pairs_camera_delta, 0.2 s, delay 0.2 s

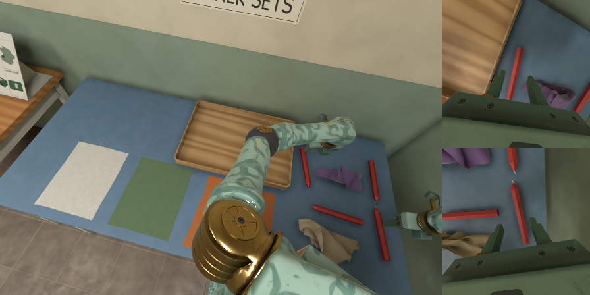R 609 270 772, -2 39 92, 99 16 -5, 55. L 376 8 906, -2 29 96, 100 6 0, 46. Base. Camera 874, 5 -53 -85

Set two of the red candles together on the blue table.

R: position x=+2 y=+6 z=+5 | L: position x=+1 y=+8 z=+5 | base forward=+0 left=+0 turn_left=+0.0
